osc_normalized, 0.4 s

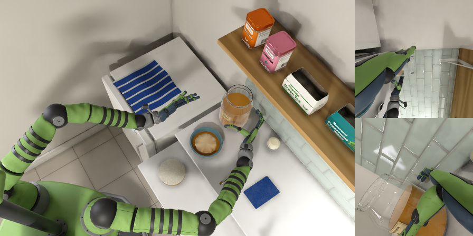R 677 -732 232, 79 61 0, 61 -79 0, 118, tips 15 -51 123, 23 134 126, 6 135 127. L 573 -485 389, -14 -91 38, -90 28 33, 31, tips 63 -122 85, 27 -162 112, 4 -174 119. Camera -97 -590 1668, 44 11 -89, 21 -98 -2

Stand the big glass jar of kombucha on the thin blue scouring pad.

[0.133, 0.152, -0.013, 0.009, 0.002, 0.044, -1.00, 0.000, 0.000, 0.000, 0.000, 0.000, 0.000, 0.000, 0.000, 0.000, 0.041, -0.077, -0.013, 0.000, 0.000, 0.000, 0.47, 0.000, 0.000, 0.000, 0.000, 0.000, 0.000, 0.000, 0.000, 0.000]
